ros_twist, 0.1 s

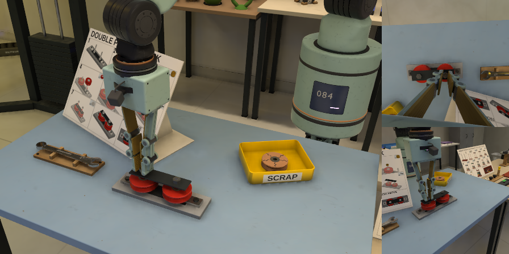R 899 -340 88, 0 0 -100, -19 -98 0, 16. Camera 1529 75 635, -78 -36 -52, -42 91 0

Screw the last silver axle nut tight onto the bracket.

twist: {linear: {x: -0.001, y: -0.001, z: 0.000}, angular: {x: 0.00, y: 0.00, z: 0.00}}
gripper: {position: 0.028}
